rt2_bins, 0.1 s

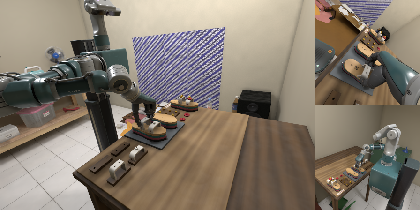R 379 -185 91, 4 -3 -100, 13 99 -3, 49, tips 16 16 125, 24 80 125, 7 79 125, -10 43 56, -22 42 50. Base. Camera 698 -644 390, -44 81 -39, 89 45 -9

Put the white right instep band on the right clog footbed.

0 128 128 133 128 128 128 112 128 130 128 128 126 128 128 126 128 128 127 132 128 127 132 128 128 128
